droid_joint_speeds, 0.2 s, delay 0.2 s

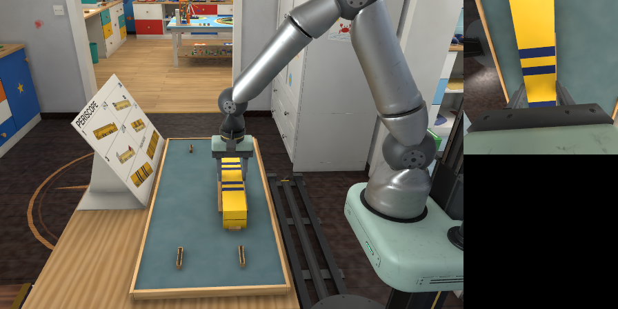R joints 16 23 0 119 0 38 74, 459 -124 72, 0 0 -100, 100 -1 0, 57. Torso joints 468. Camera 515 708 609, -6 -87 -49, -100 6 1

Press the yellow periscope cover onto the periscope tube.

[0.00, 0.07, 0.00, 0.00, 0.00, -0.07, 0.00, 0.57, 0.000]
